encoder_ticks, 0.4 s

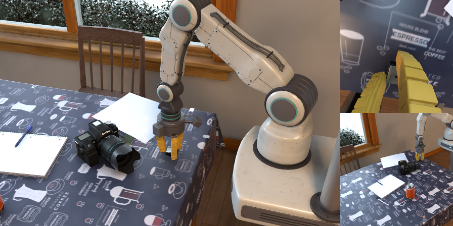R joints 16 53 119 7 -47, 404 -101 20, 0 0 -100, 51 -86 0, 34. Torso joints 513. Camera 95 873 876, 25 -79 -56, -95 -30 -1
2234,2657,3407,2130,1515,34,513

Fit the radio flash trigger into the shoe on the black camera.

2219,2522,3382,2282,1547,3,513
